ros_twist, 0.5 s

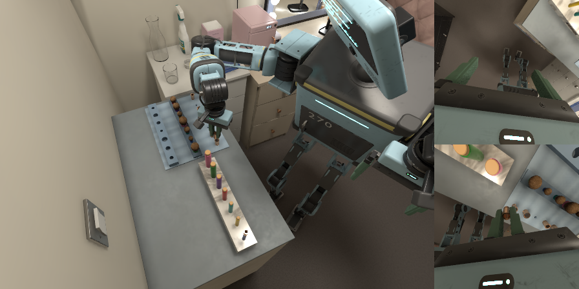R 390 -311 150, 0 0 -100, 33 -94 0, 14. L 361 180 345, 0 0 -100, 0 -100 0, 110. Base. Camera 758 58 818, -41 -40 -82, -69 73 -1

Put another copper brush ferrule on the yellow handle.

right_twist: {linear: {x: 0.129, y: 0.198, z: 0.055}, angular: {x: 0.00, y: 0.00, z: 0.00}}
right_gripper: {position: 0.000}
left_twist: {linear: {x: 0.000, y: 0.000, z: 0.000}, angular: {x: 0.00, y: 0.00, z: 0.00}}
left_gripper: {position: 0.110}
cmd_vel: {linear: {x: 0.000, y: 0.000}, angular: {z: 0.000}}
